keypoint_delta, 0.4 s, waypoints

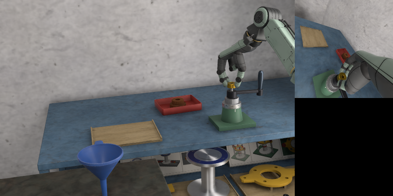R 276 422 1393, 0 100 0, -71 0 70, 22, tips 20 33 148, 31 74 150, 7 74 150, -13 52 67. Camera 584, -2 32 95, 100 6 0

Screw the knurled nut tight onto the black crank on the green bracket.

R500510500489499510510499490t503525492i498487496m500489495r500500501
